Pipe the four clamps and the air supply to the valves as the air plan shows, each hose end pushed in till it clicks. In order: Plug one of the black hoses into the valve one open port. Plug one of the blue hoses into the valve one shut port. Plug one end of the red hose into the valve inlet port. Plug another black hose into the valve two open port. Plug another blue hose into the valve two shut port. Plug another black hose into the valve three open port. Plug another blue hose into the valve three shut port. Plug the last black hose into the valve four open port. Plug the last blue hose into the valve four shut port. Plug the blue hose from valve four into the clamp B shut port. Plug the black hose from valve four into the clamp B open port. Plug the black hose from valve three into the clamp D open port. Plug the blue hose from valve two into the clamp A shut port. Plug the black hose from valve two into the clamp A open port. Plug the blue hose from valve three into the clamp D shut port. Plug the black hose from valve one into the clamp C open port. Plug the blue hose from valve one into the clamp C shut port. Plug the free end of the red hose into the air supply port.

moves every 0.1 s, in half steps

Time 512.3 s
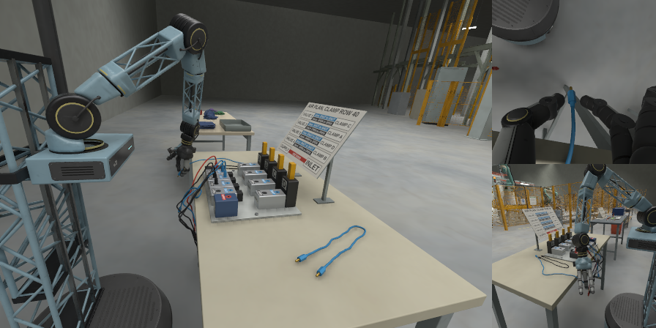C519 R408622561474596514441473576027t500472676i530621660m500522678r470621660e440455496

R502502502r500505496
Ri500505496r500505496
Rt500501500r500502498
Ri500503497
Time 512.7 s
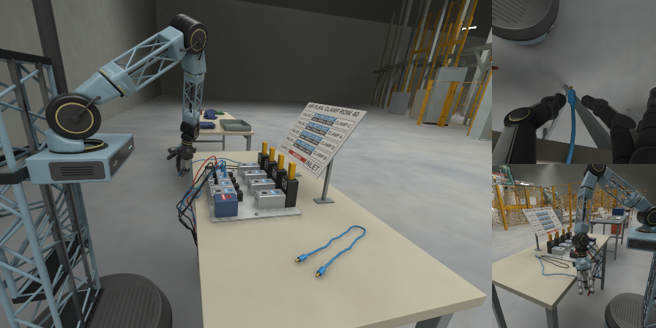C519 R408622561474596514441473576026t500474676i530625657m500523678r470624658e440455496

Rr500501499
hold
R500500500
R502502500
R504504498
R504504498
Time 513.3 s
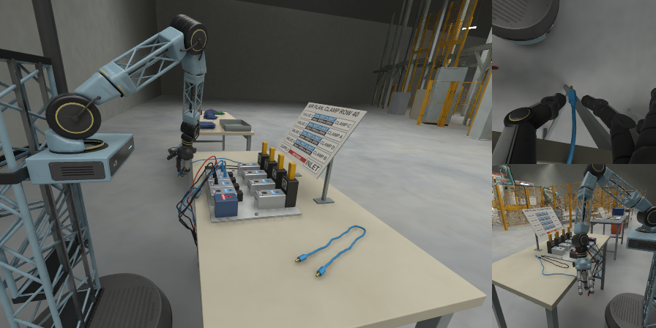C519 R409622561474596514441473576026t500474676i530625656m500523678r470624658e440456497

hold
hold
hold
Rt500504500m500497500r500501499
Rt500506500m500495500
